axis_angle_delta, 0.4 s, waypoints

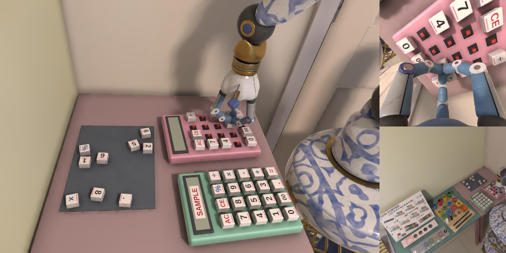R 343 -138 47, -1 0 -100, 57 -82 -1, 0, tips 0 -8 134, 7 4 134, -6 4 134. Base. Camera 561 385 505, -16 -73 -67, -99 11 11

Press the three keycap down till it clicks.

position: 0.0 0.0 -0.7; gripper: 0.1; thumb: 0.0 0.3 -0.2; index: -0.5 -0.3 -0.3; middle: 0.5 -0.3 -0.3
base: 0.0 0.0 0.0
